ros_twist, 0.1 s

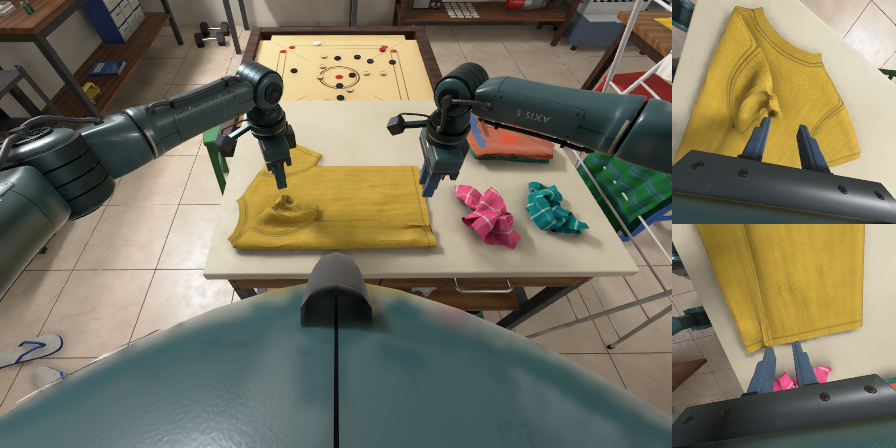R 525 -184 884, 0 0 -100, 100 1 0, 24. L 573 125 862, -1 0 -100, 94 35 -1, 38. Base. Head 0 55. Camera 101 0 1353, 57 0 -82, 0 -100 0

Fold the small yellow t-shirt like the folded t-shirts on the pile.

right_twist: {linear: {x: 0.000, y: 0.000, z: 0.000}, angular: {x: 0.00, y: 0.00, z: 0.00}}
right_gripper: {position: 0.024}
left_twist: {linear: {x: -0.021, y: 0.002, z: -0.029}, angular: {x: 0.00, y: 0.00, z: 0.68}}
left_gripper: {position: 0.038}
cmd_vel: {linear: {x: 0.000, y: 0.000}, angular: {z: 0.00}}
head: {pan: 0.00, tilt: 0.00}
